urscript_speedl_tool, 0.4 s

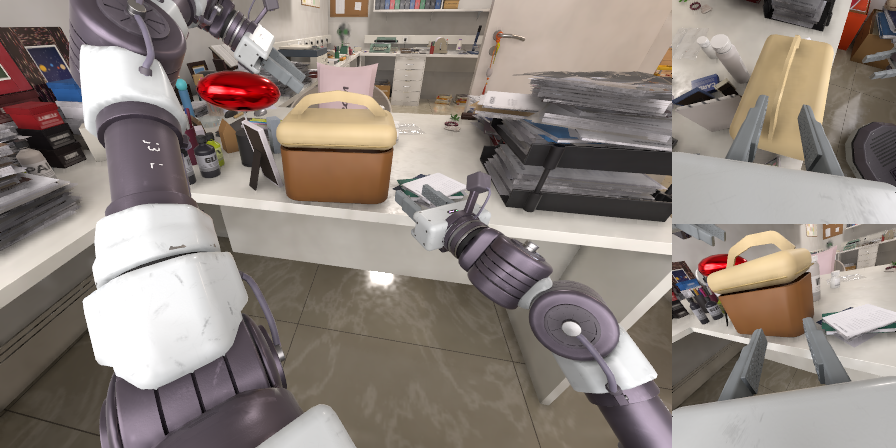R 145 263 467, -33 2 94, 94 -3 33, 48. L -75 109 679, 76 63 15, 1 22 -97, 40. Camera 371, 0 58 81, 100 0 0

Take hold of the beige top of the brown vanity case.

speedl(in_tool([-0.012, -0.004, 0.038, 0.03, 0.03, 0.05]), a=5) # right
rq_move(138) # right
speedl(in_tool([0.003, -0.009, 0.029, -0.06, -0.05, 0.08]), a=5) # left
rq_move(158) # left
